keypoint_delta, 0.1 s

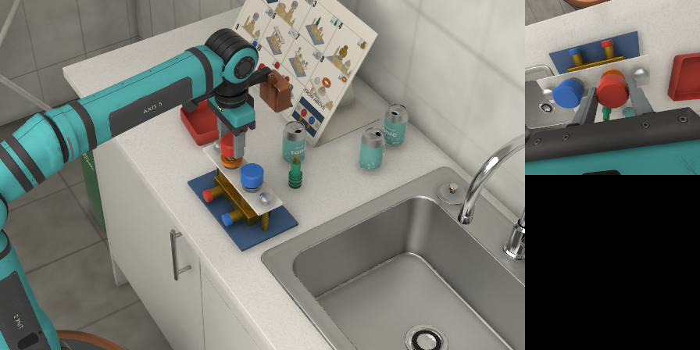R -45 1188 1282, 0 100 0, -54 0 84, 47. Camera 1335, 1 71 71, 100 -2 0

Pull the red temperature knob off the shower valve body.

R500494500494499511507499491
